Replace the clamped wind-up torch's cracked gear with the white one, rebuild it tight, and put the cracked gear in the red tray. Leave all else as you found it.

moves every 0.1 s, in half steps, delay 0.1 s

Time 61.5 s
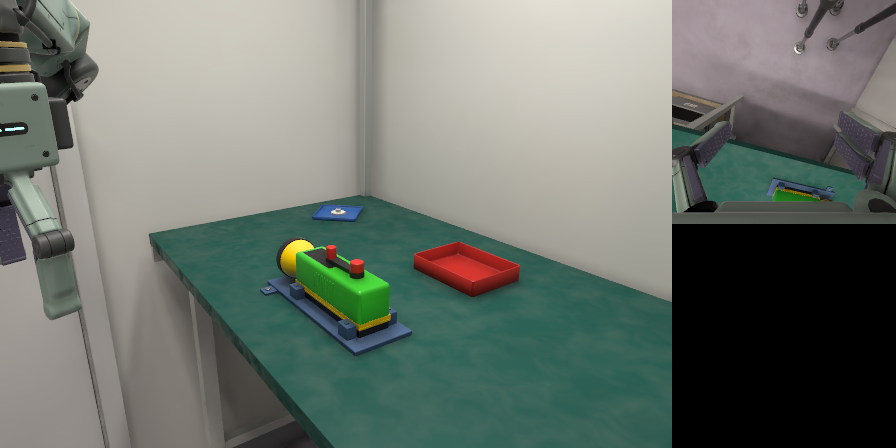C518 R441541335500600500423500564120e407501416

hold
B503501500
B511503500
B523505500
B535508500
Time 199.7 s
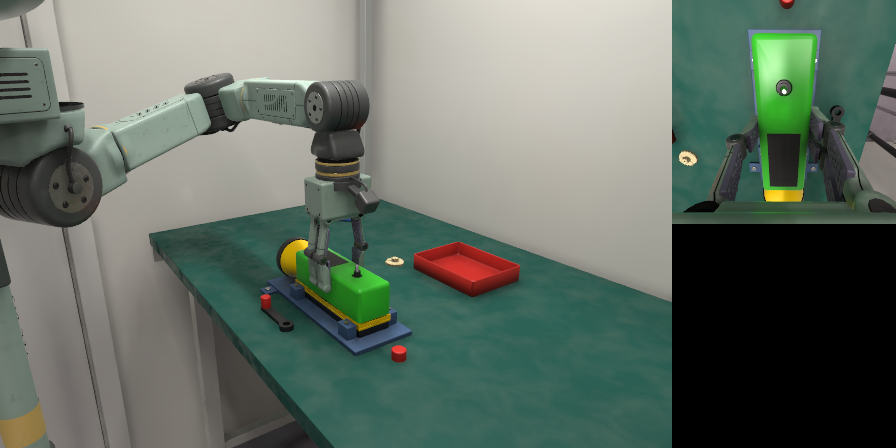C518 R499578425500600500416500446055e441519494

R500520500
R500526500
R500532500
R499534502
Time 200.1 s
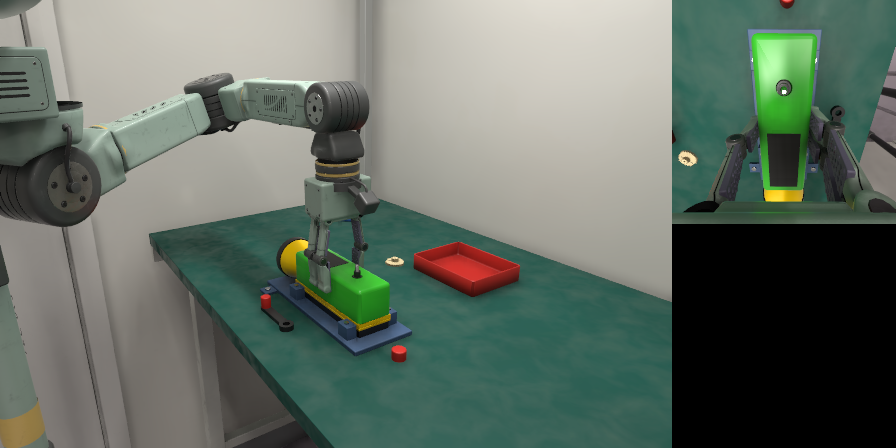C518 R499578425500600500416500446055e442520494

hold
R500532500
hold
R500530500
R500514500
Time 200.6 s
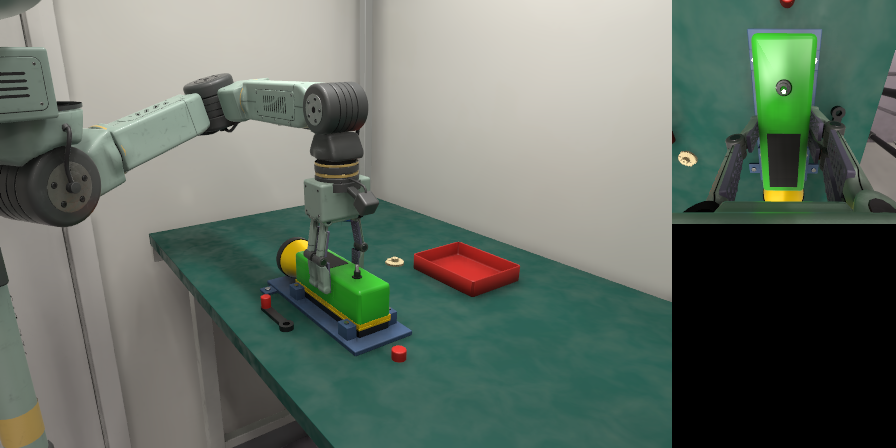C518 R499578425501600500416501446055e441520494

R500500500
R500496500
hold
hold
R500498500
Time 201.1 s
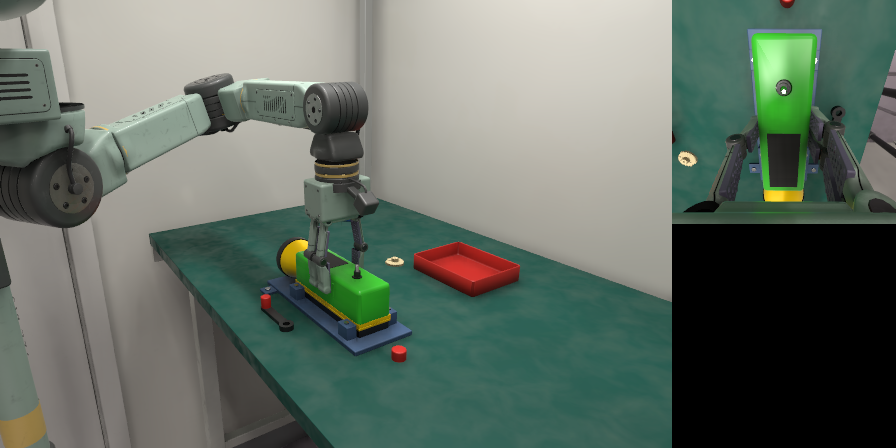C518 R499578425501600500416501446055e441520494

R500500500499500502515
hold
hold
hold
hold
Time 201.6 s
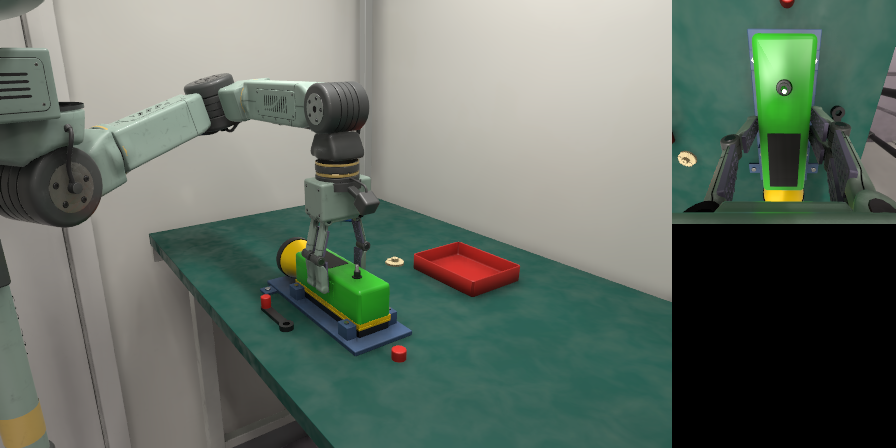C518 R499578425500600500416500446067e441520494

hold
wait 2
R500472500
R498444499500500500465
R491436496
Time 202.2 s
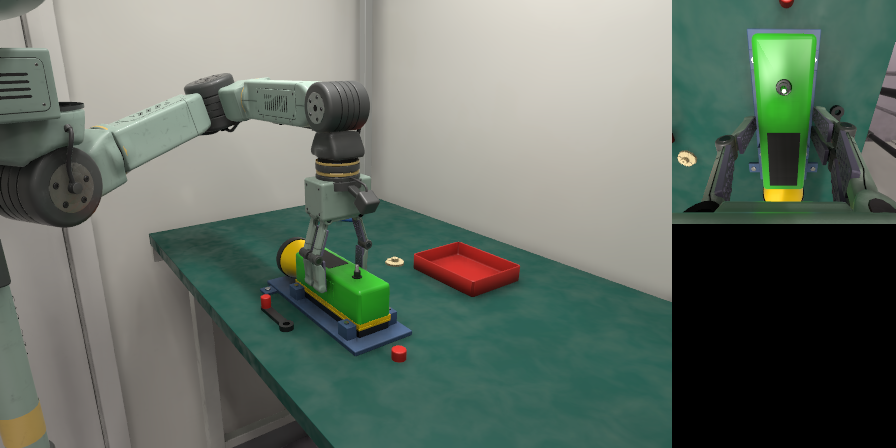C518 R499574425500600499416500446070e441517494

R479446488
R454476471
R430502457502498501500
R421522453
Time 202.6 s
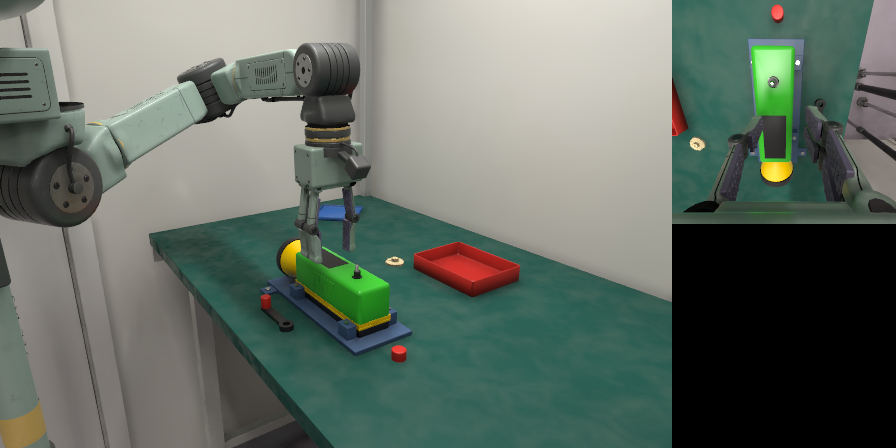C518 R494566422500600500416500446048e439513493

R427534458500498500500
R453558473
R479578488e510536507
R495576497
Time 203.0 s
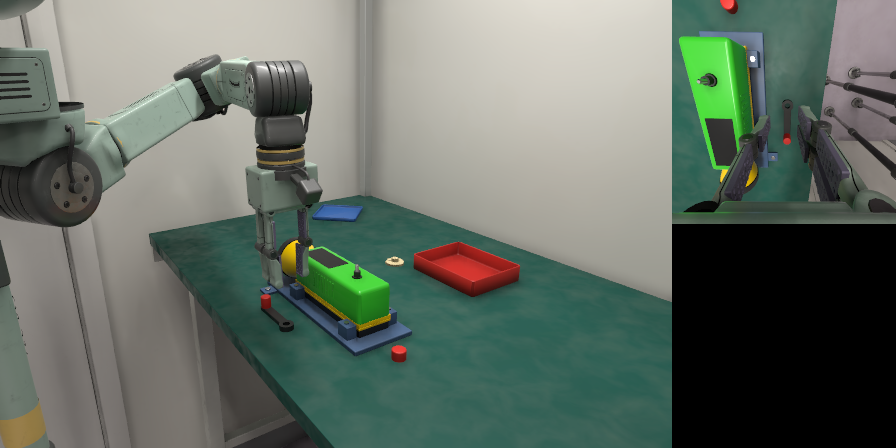C518 R480573413501600501417501445035e438512493

R498558499
R498534499
hold
hold
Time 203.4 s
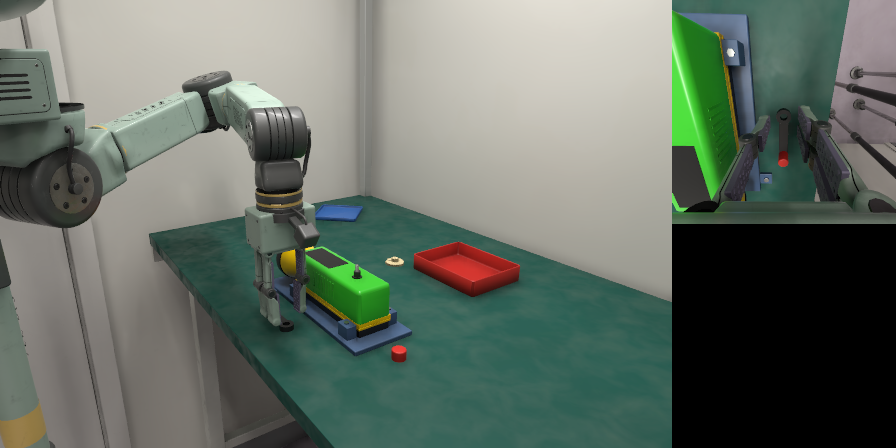C518 R479585413500600500417500445035e440519494

hold
R502516501
R503530499500500500475
R501526498
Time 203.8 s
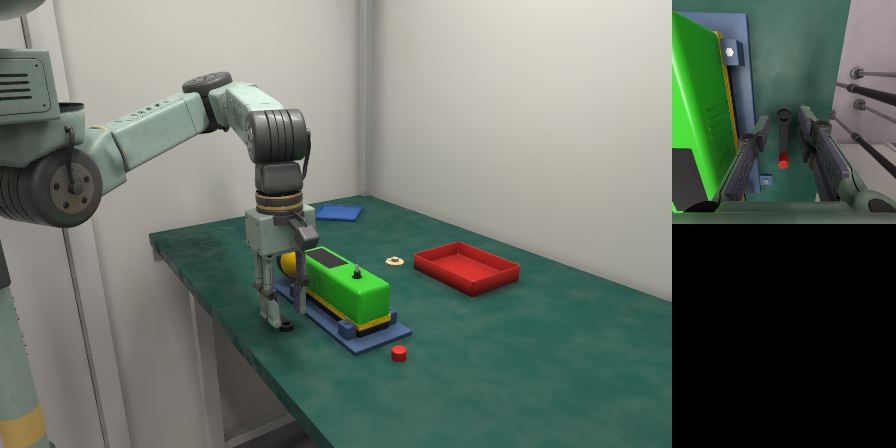C518 R480587413500600500417500445035e440519494

R500512500
hold
hold
hold
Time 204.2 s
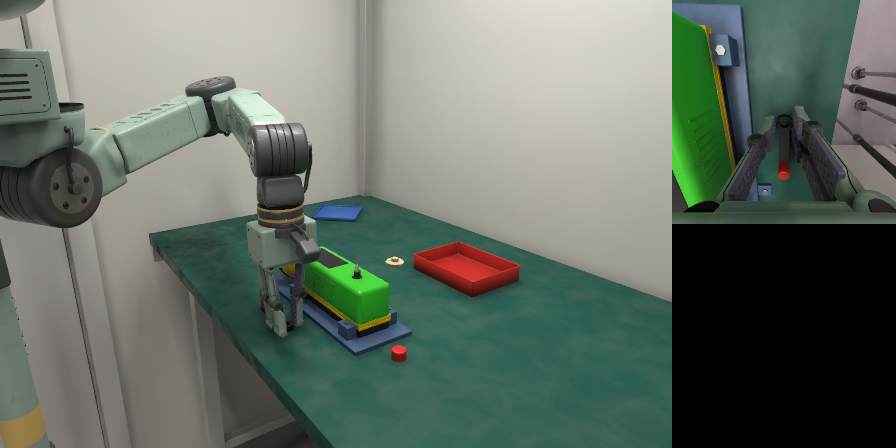C518 R480590413500600500417500445020e441521494

hold
hold
R502474501
R506444501
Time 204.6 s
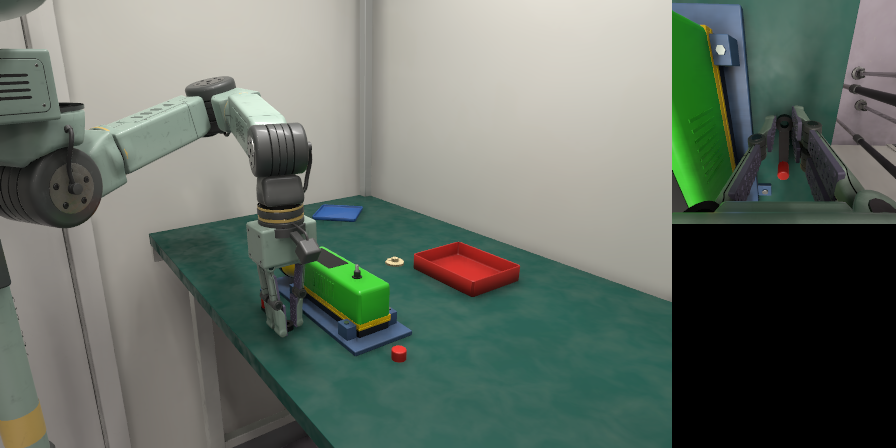C518 R480590413500600500417500445019e441521494

R521418501
R541410502
R563414504
R578428504
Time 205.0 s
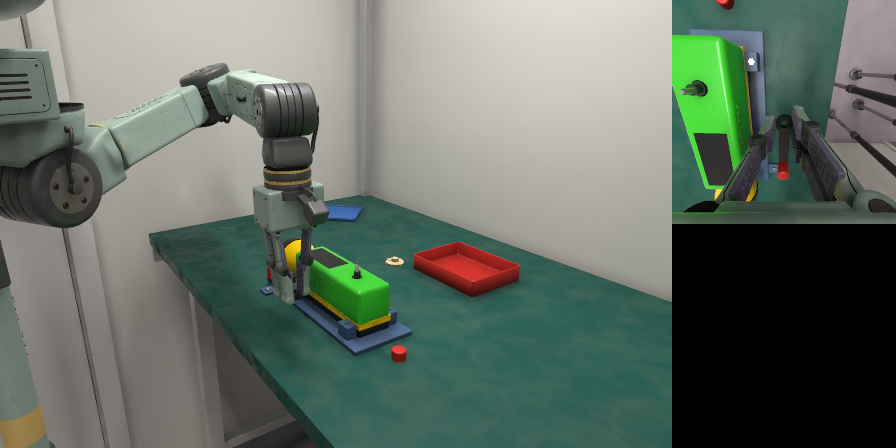C518 R484575413500600500417500445019e441514493

R587444504
R586462506
R563492504
R539514503
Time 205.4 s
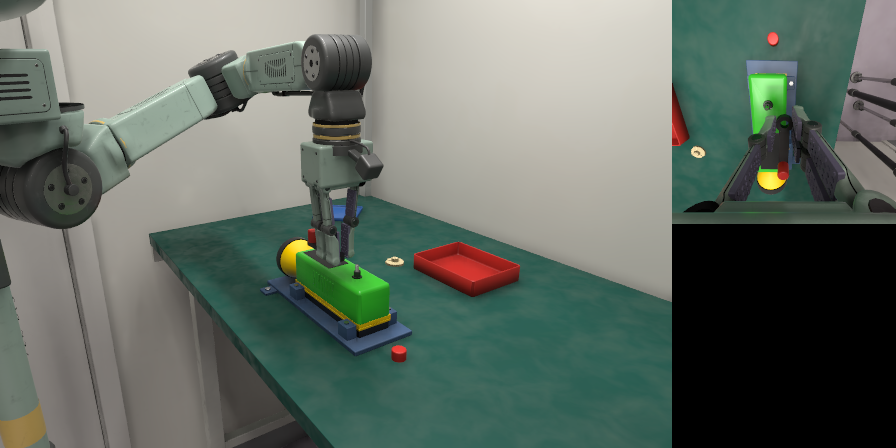C518 R501563414499600500417499445019e448510487

R517518502
hold
hold
hold
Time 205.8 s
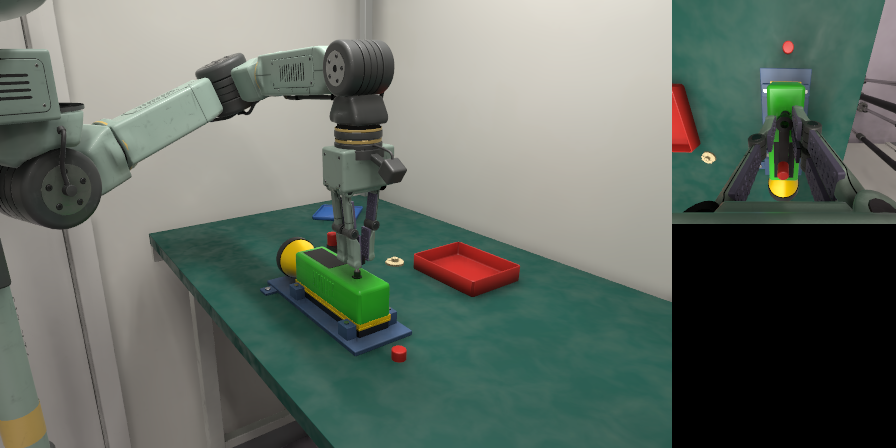C518 R506565415500600500417500445019e450511485

hold
R498510499
R498520499
R500520500
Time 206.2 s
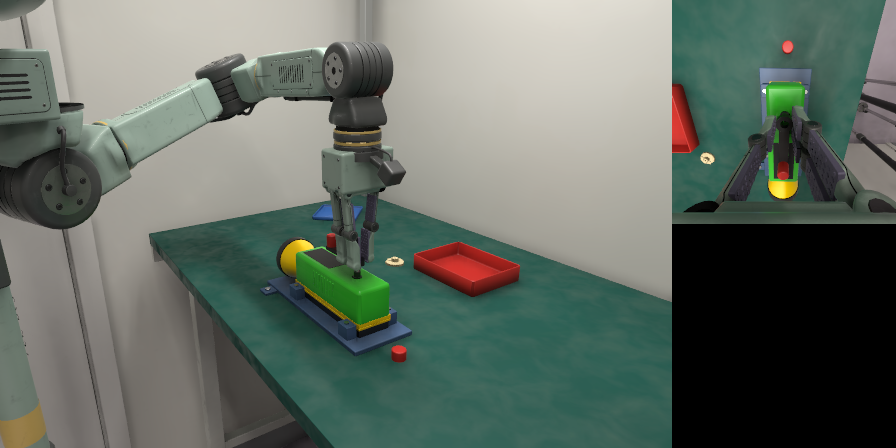C518 R506566415500600500417500445019e450511485

R500514500500498500500
hold
R500502500
hold
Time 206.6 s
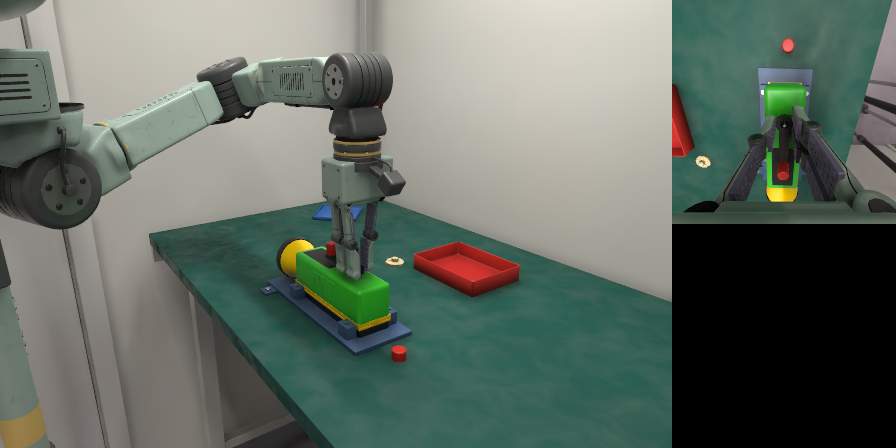C518 R506569415500600500417500444019e450513486

hold
R500506500
R500510500500498500516
R500508500
hold
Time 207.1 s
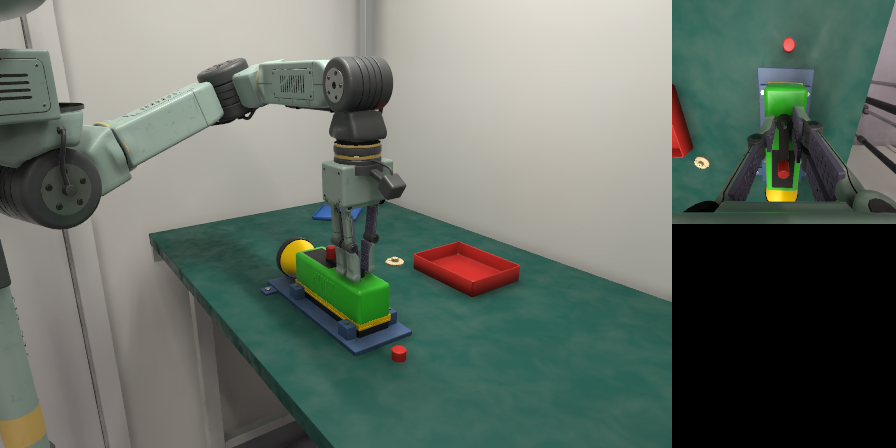C518 R506570415500600500418500443027e450513486

hold
hold
hold
R503476495
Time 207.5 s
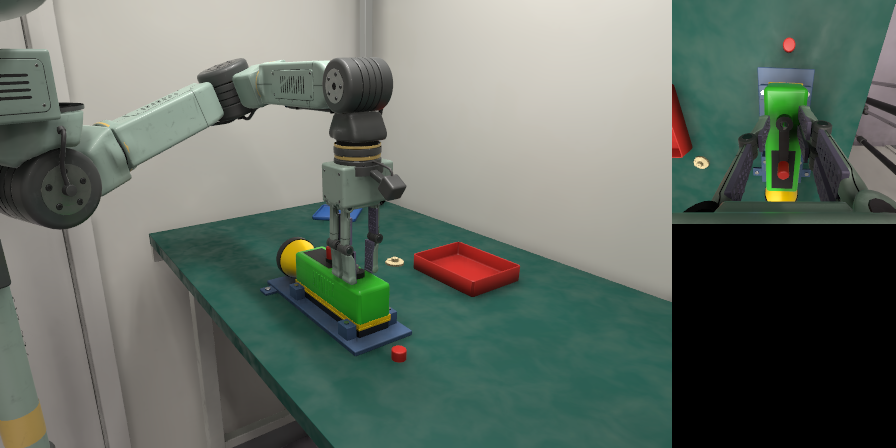C518 R506570415500600500418500443035e450513486

R509456486
R519462465500502500497
R530492446
R541524429500504500500
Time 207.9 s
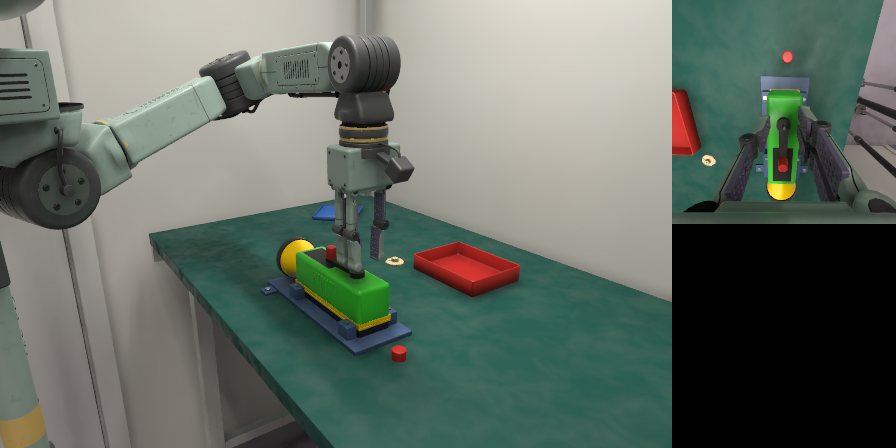C518 R509564410500600500417500444033e453510483

R545550426500504500500
R539572432
R531582449
R517576470499502497500e528544483
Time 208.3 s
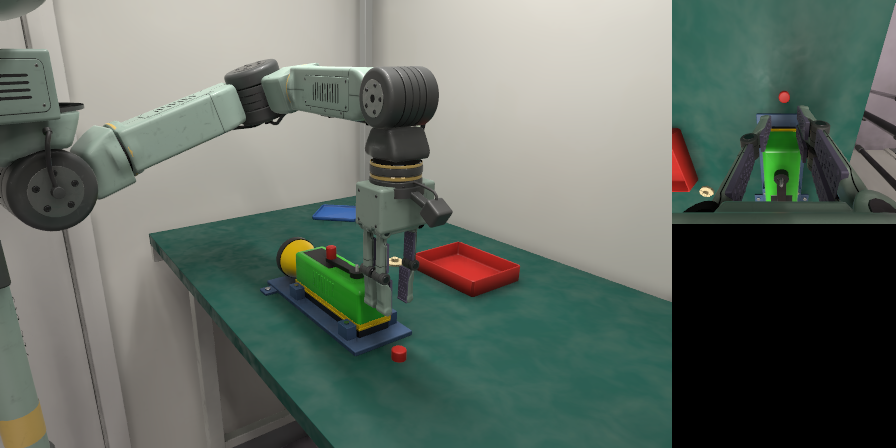C518 R517575395499600500416499446032e466514471

R506560487
R501536498
hold
hold
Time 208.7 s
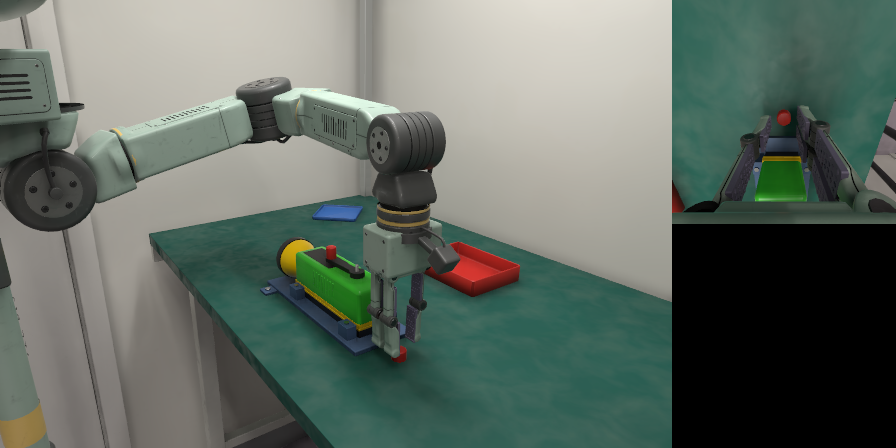C518 R519585393500600500416500446032e470521469

hold
R500516500
R500530500500500500477
R500528500
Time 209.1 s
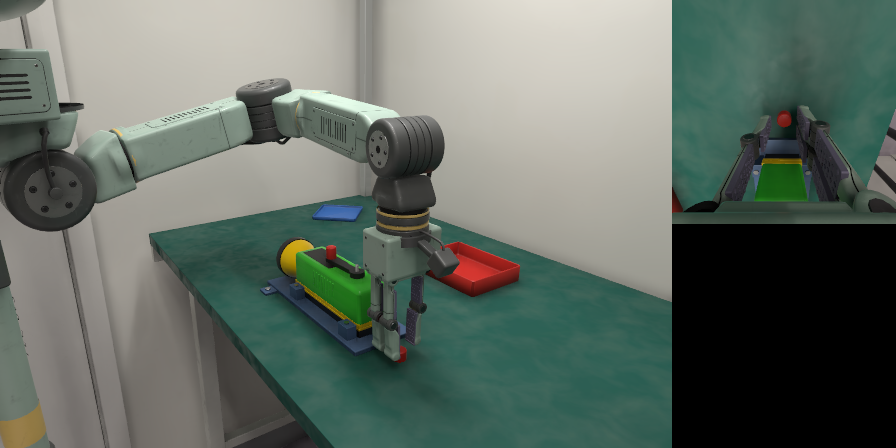C518 R519588393500600500416500446031e470522469

R500514500
hold
hold
hold
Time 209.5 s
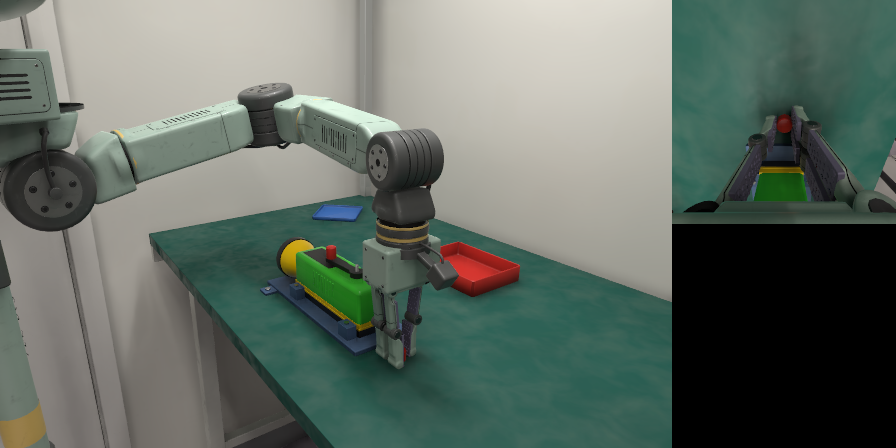C518 R519590393500600500416500446018e470523469

R499472502
R498442504
R490418515
R482410529
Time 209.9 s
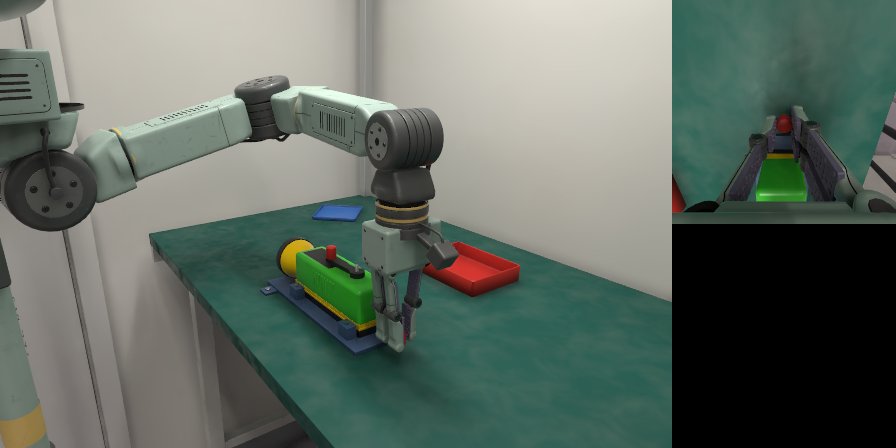C518 R518582393500600500416500446018e469520469

R471412551
R463426564
R455446574
R455466574
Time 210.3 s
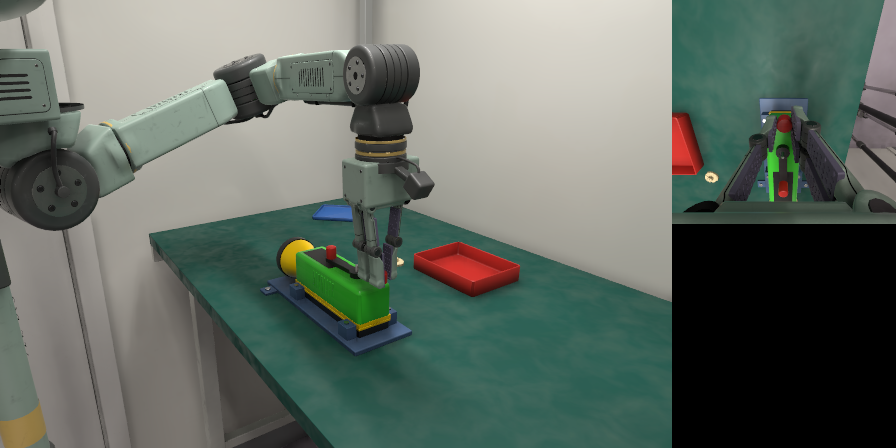C518 R512565404501600500416501446017e460512476

R470494554
R483516532
R493518514
hold
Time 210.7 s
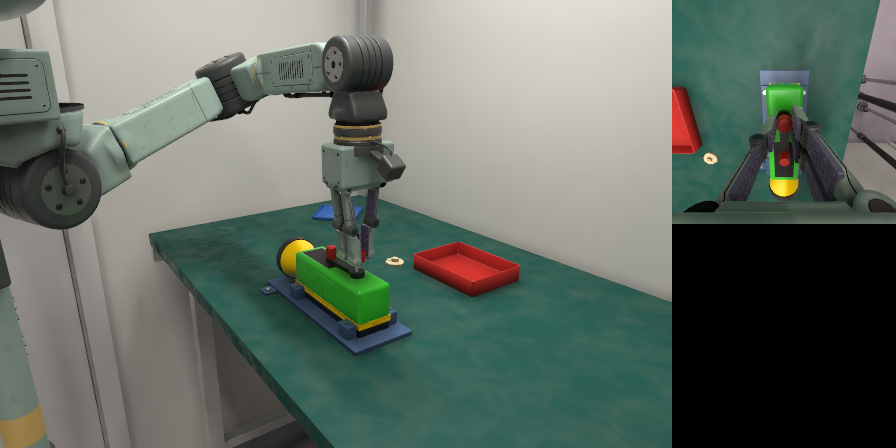C518 R506565414500600500416500446017e450511485

hold
hold
R500512500
R498524499
R498528499
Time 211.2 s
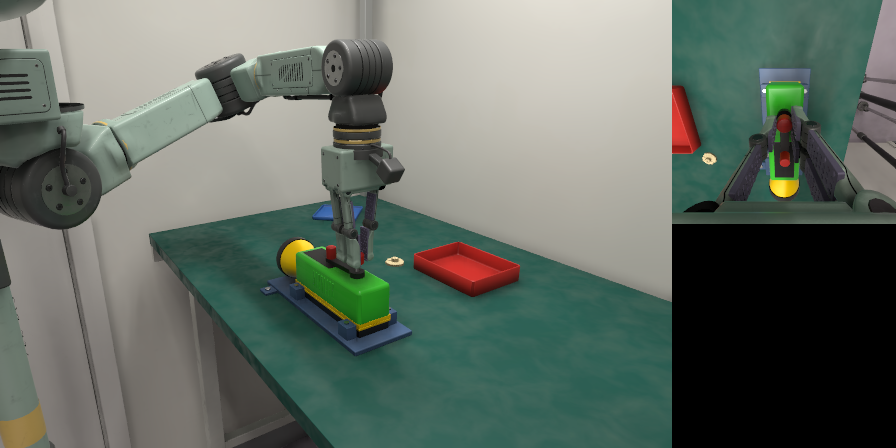C518 R506565415500600500416500446017e450512486

R500524500
R500526500
R500532500
hold
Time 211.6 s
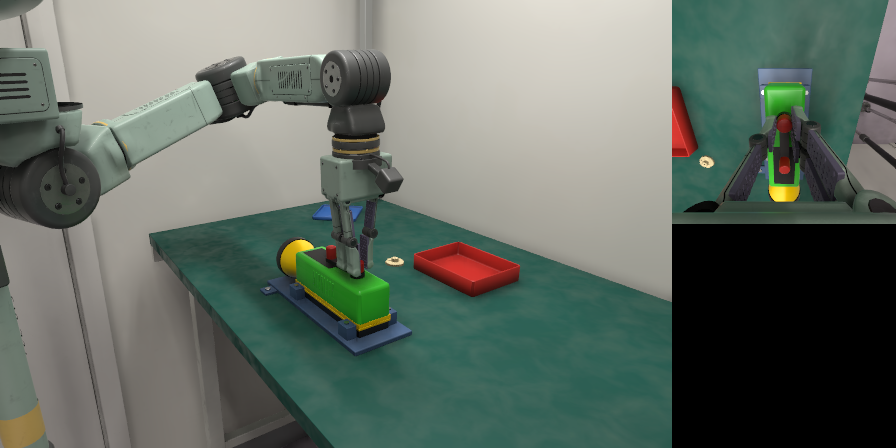C518 R506568415501600500416501446017e450513486

hold
R500528500
R500528500
R500526500
R500512500
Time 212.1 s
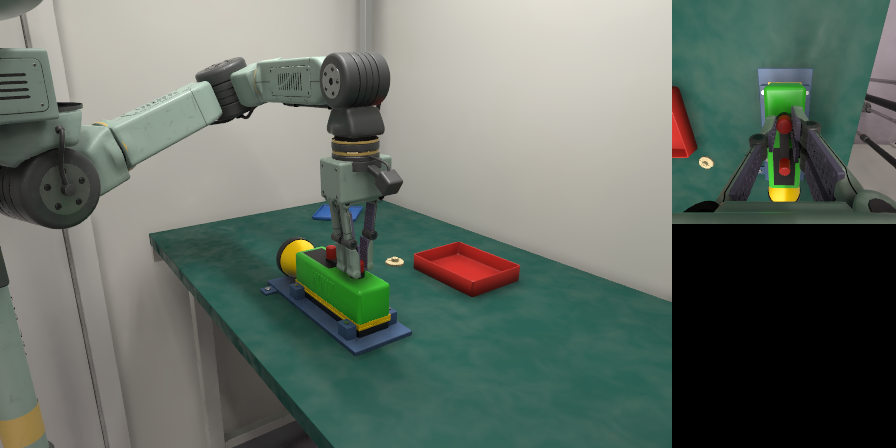C518 R506569415501600500416501446017e450513486

R500498500
R500496500
R500496500499500502500
hold
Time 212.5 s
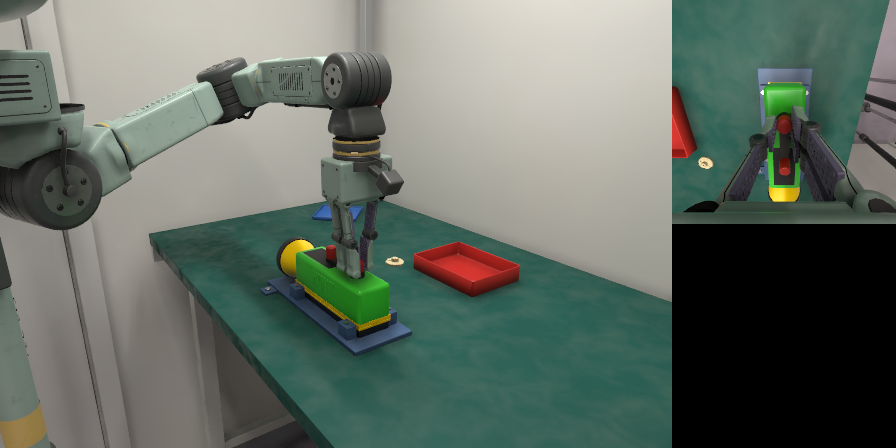C518 R506569415501600500416501446017e450513486

hold
hold
R500498500499500502515
hold
R500500500
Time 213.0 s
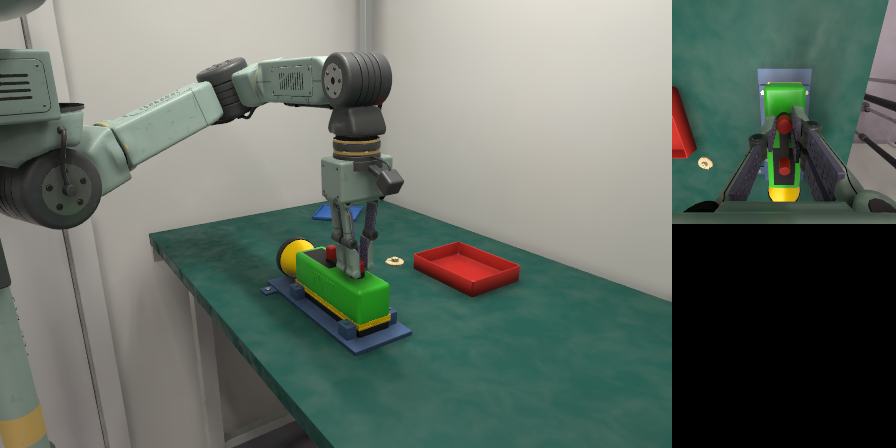C518 R506568415500600500416500446020e450513486

hold
hold
hold
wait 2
R499474502
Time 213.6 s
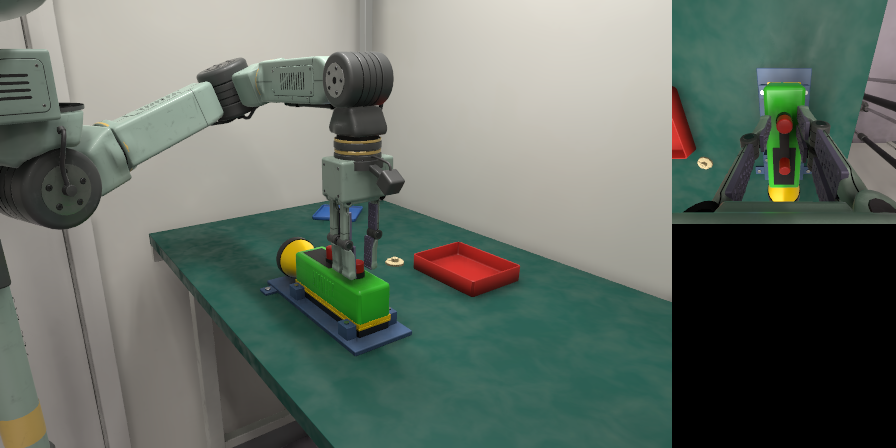C518 R506569415500600500416499446032e450513486

R503450508500500500515
R510450529
R519472553
R527500577
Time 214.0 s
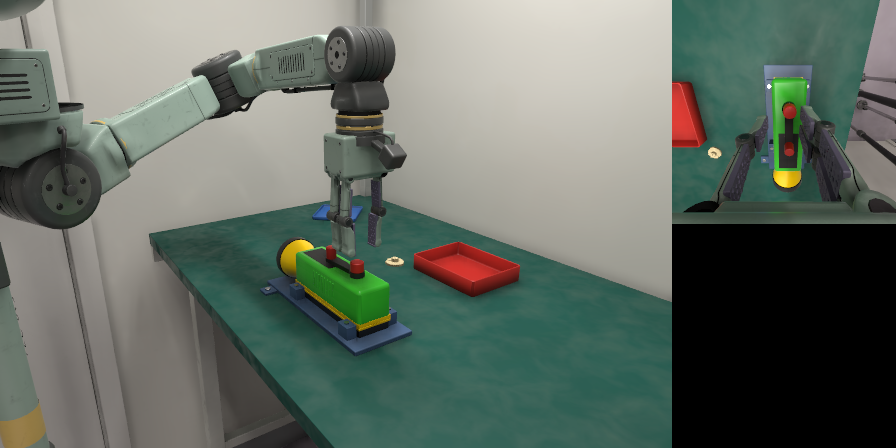C518 R507560419500600500416500446044e449510486

R532522591
R533534598
R535538599
R535538599
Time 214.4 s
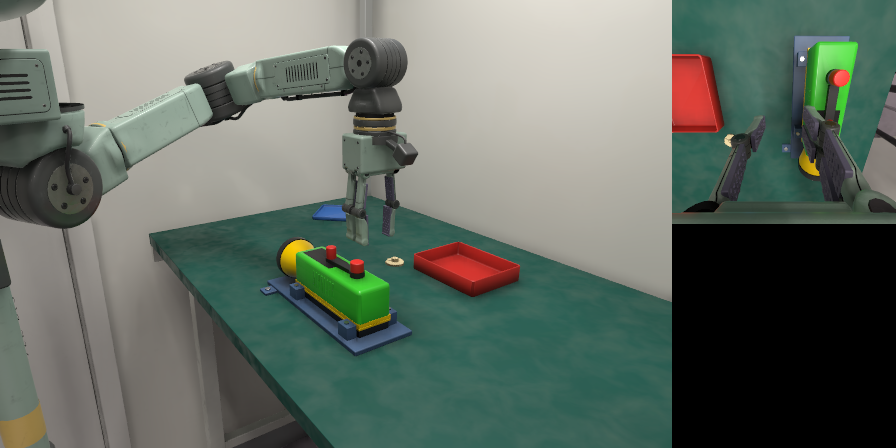C518 R514565438499600499416499446047e443514491

R535536599
R535538599
R532540595
R531550593
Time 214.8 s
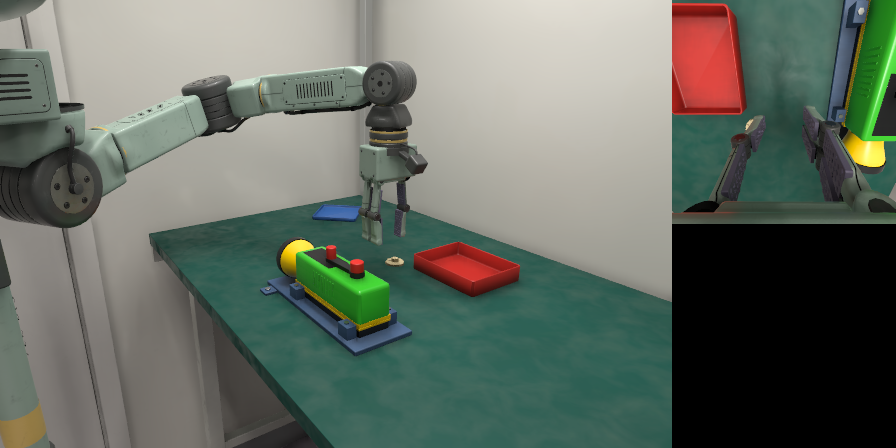C518 R521573458499600499416499446047e439520495

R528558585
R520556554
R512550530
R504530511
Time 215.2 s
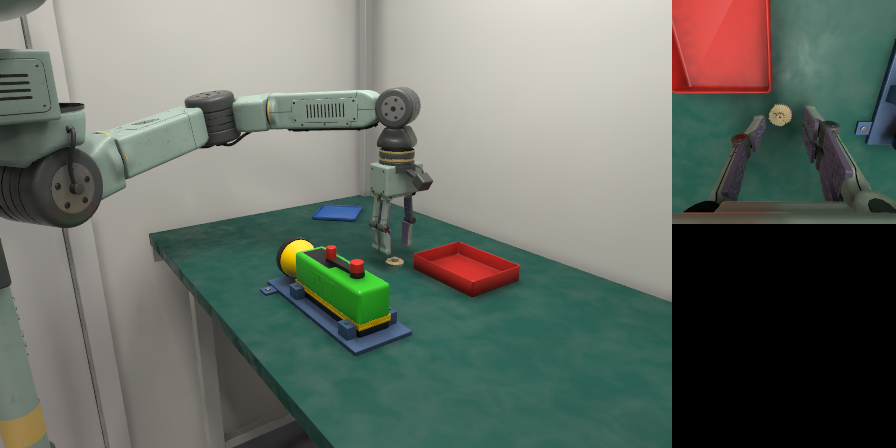C518 R526584473499600499416499446047e439527497

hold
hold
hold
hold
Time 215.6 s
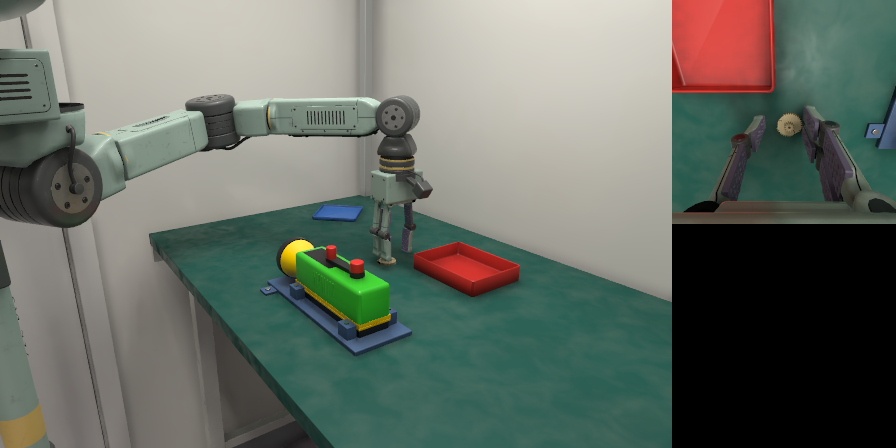C518 R526586474500600500416499446047e439529497

hold
hold
R478496509
R452494521e451502523
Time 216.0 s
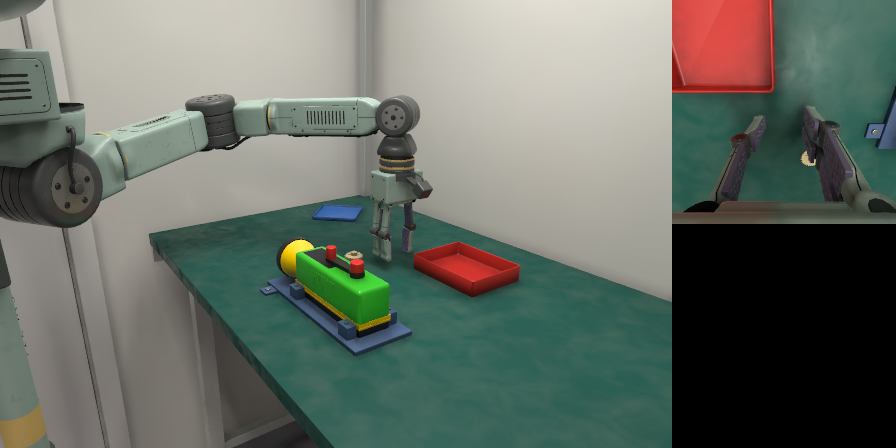C518 R525586474500600500416499446047e437528498

R429490532e430504531
R418492536e416500531
R432502530
R455510520500500500500
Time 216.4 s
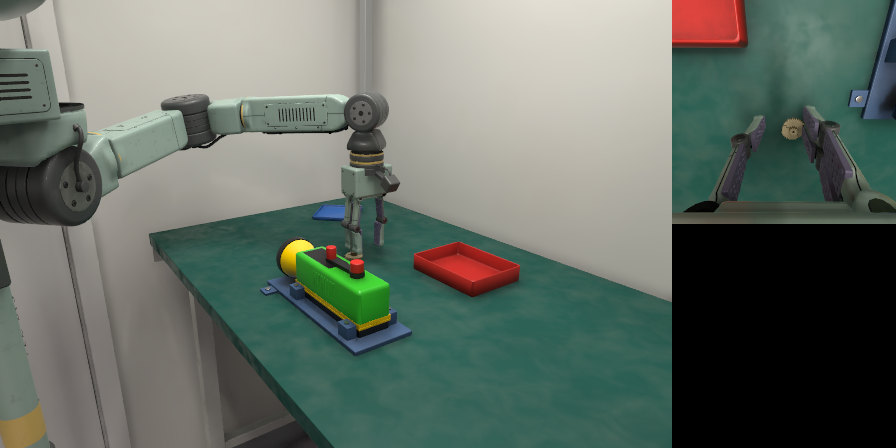C518 R511585481500600500416500446047e425529503

R478512509
hold
R500500500
hold
R500502500
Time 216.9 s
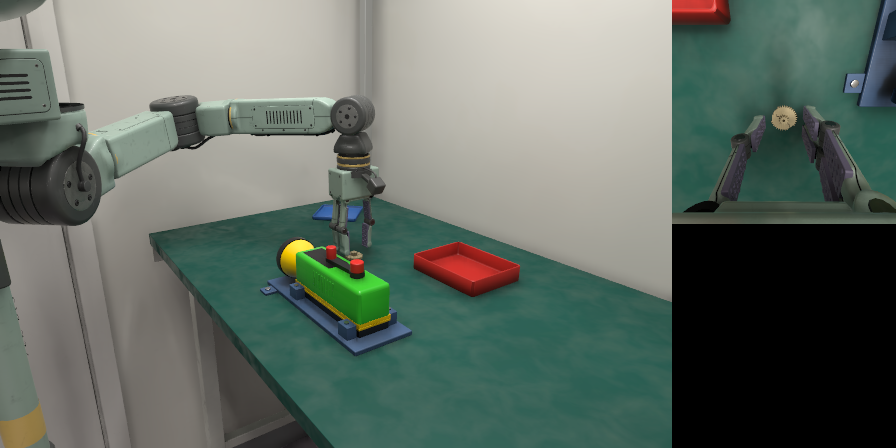C518 R507586482500600500416500446047e419529505

R500516500
R499530502500498500478
R499526502
R500512500500500500500
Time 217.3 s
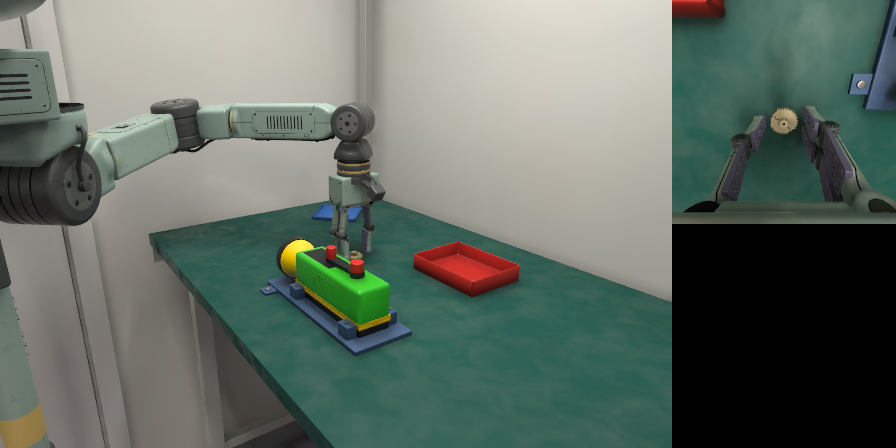C518 R507590483500600500416500446046e419531505

hold
hold
hold
hold
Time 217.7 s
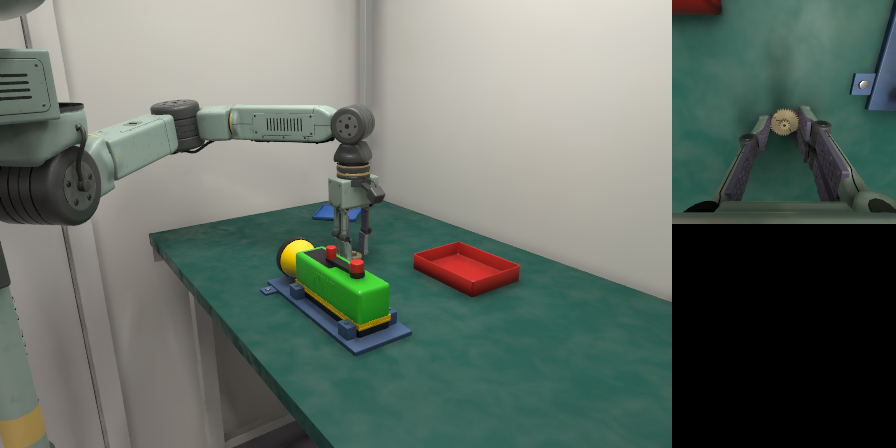C518 R507591482500600500416500446034e419531505

hold
R503478499
R511454496
R536448484
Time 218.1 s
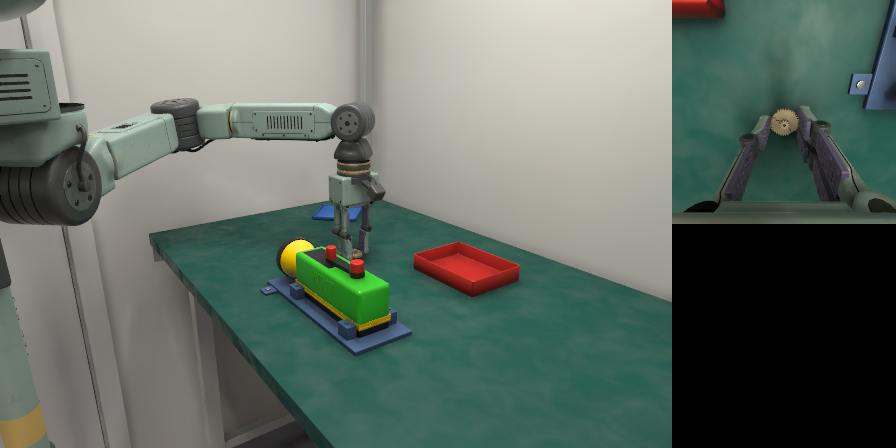C518 R507588482500600500416500446034e419531505

R568464470
R593478458
R602486454
R605488453
